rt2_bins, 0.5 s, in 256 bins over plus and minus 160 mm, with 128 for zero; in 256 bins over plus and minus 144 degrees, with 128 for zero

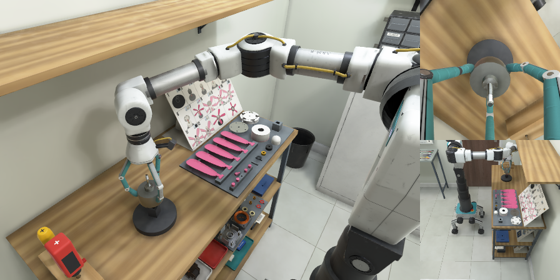R 560 152 931, 0 0 -100, -32 95 0, 69, tips 0 -40 198, 35 21 199, -36 21 199. Base. Camera 95 470 1544, 47 -63 -61, -80 -60 0

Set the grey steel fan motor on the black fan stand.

0 128 128 121 128 128 128 177 128 128 128 128 128 128 128 128 128 128 128 128
